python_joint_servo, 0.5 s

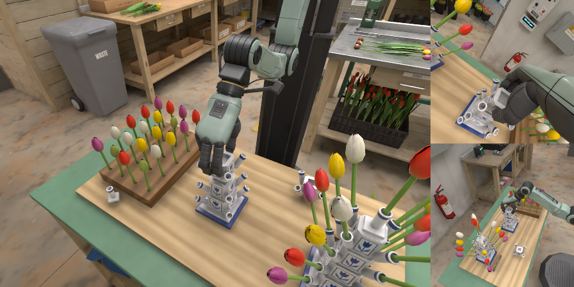R joints 7 12 106 0 -81 0, 644 -50 1008, 0 0 -100, 99 -13 0, 47, tips 19 23 149, 30 88 150, 8 89 150, -13 51 68. Torso joints 785. Camera 1029 113 1431, -68 -32 -66, -41 91 -2
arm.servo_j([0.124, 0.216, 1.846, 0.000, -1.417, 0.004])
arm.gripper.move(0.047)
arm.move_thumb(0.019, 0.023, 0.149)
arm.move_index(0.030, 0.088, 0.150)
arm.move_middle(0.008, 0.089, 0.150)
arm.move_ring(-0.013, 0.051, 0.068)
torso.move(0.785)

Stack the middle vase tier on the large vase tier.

arm.servo_j([0.116, 0.202, 1.825, -0.016, -1.384, 0.004])
arm.gripper.move(0.032)
arm.move_thumb(0.021, 0.041, 0.146)
arm.move_index(0.030, 0.079, 0.149)
arm.move_middle(0.007, 0.080, 0.148)
arm.move_ring(-0.013, 0.051, 0.067)
